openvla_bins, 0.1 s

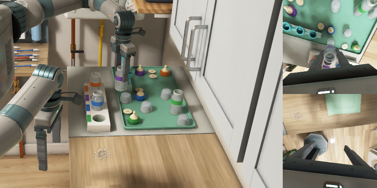R -279 178 1375, -8 86 51, -12 50 -86, 128. L -86 -78 1939, -7 86 51, 55 46 -70, 51. Base. Camera 1052, 8 -86 -51

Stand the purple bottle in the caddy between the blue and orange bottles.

128 128 128 128 128 128 255 113 133 126 129 125 126 86 128 128 128
